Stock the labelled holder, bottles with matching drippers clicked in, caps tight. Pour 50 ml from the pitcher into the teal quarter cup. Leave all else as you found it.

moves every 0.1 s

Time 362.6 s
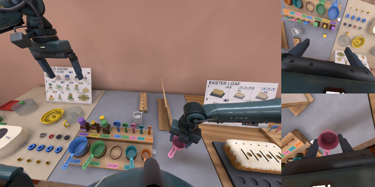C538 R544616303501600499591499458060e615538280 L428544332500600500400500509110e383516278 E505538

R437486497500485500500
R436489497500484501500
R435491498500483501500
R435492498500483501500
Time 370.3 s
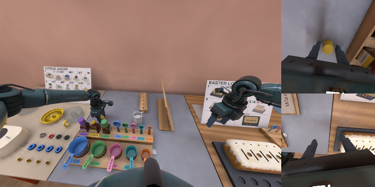C538 R592598316500600499598500521071e631535253 L434637353500600500491500400046e397546298 E505538

L500500500500500500460
L500500500500500500460
L500500500500500500460
hold
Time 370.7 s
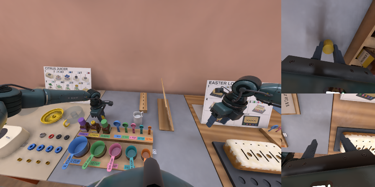C538 R592598316500600499598500521071e631535253 L434637353500600500491500400030e397546298 E505538

L500499500
L500492500
L500483500500497500500
L501471498500488500500
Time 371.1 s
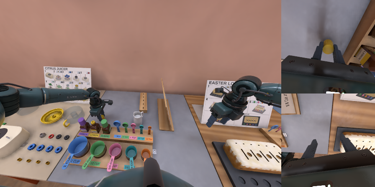C538 R592598316500600499598500521071e631535253 L434634353500600500493500400030e396545298 E505538

L501462495500477500500
L500460491500469500500
L500463488499464500500
L501467486499463501500e490483489
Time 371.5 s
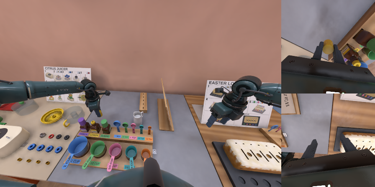C538 R592598316500600499598500521071e631535253 L434618350500600500534500406030e391537293 E505538

L501470484500462501500e490484488
L501473481500462500500e489486486
L501475478499462500500
L501477475499462500500
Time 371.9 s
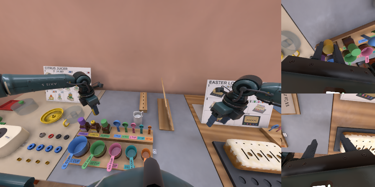C538 R592597316500600499598500521071e631535253 L434605342500600500579500438030e386531287 E505538

L501480471500463500500
L501486468500467500500
L501493468499473500500
L500502477499482500500
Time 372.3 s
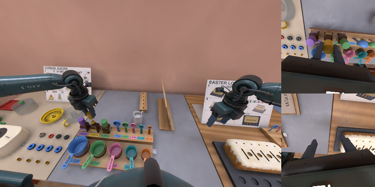C538 R592597316500600499598500521071e631535253 L435599329500600500598500482030e380530279 E505538

L500508488499490500500
L500507496
hold
L500501500
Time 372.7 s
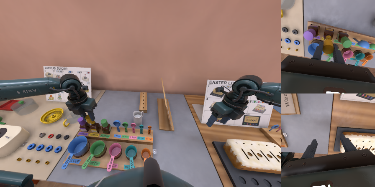C538 R592597316500600499598500521071e631535253 L435601325500600500600500490030e379531277 E505538

hold
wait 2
L500501501
L501503503501500501500
L501504504
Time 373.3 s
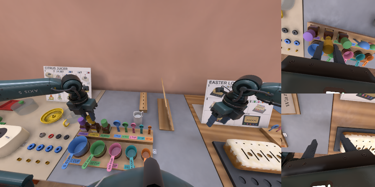C538 R592597316500600499598500521071e631535253 L435602326500600500600500490030e379531278 E505538

L500504504
L500504504
L500505504
L500505502
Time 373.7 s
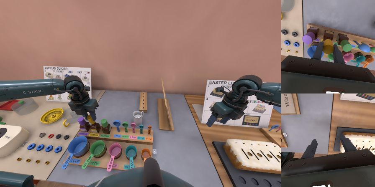C538 R592597316500600499598500521071e631535253 L435604328499600500600501490030e380531279 E505538

L500505500
L500506500
L500506500
L500506500
